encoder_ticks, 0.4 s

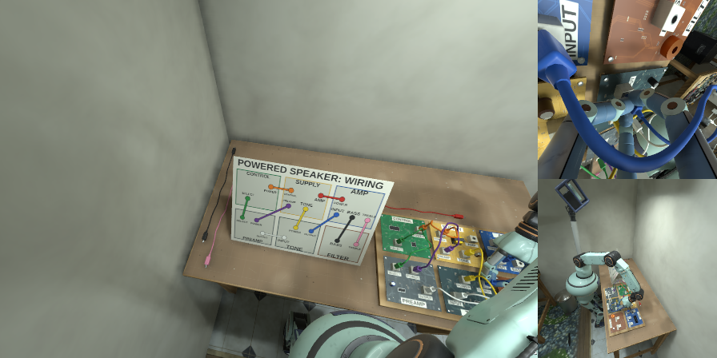R joints 44 62 75 -15 77 159, 268 -375 56, -62 19 -76, -74 20 65, 0, tips 0 0 141, 10 4 146, -12 5 146. Torso joints 316. Base. Camera 36 225 754, 53 11 -84, 20 -98 0
2548,2749,2906,1881,2923,3855,0,0,0,141,10,4,146,-12,5,146,316,0,0,2048

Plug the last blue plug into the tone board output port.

2548,2744,2909,1883,2924,3854,2,0,-15,145,11,7,144,-12,7,144,316,0,0,2048
